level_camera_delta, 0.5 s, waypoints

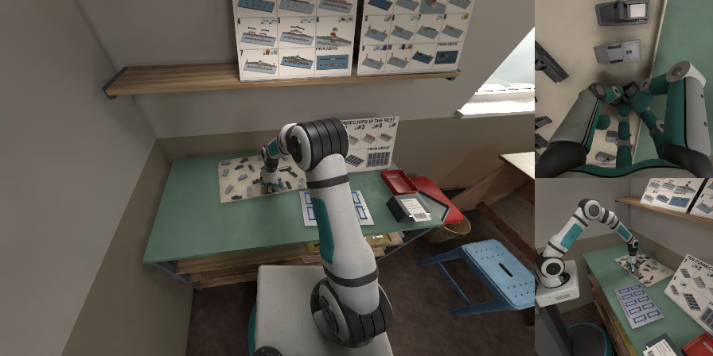R 18 771 580, 0 100 0, -63 0 -78, 12, tips 0 -15 147, 25 -8 108, 7 11 147, -8 11 147, -25 -9 108. Base. Camera 794, 0 77 64, 100 0 0

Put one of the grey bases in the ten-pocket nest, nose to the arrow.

R500492500500503500488t500507496i500500500m497494497r502495496l500500501 B500500500
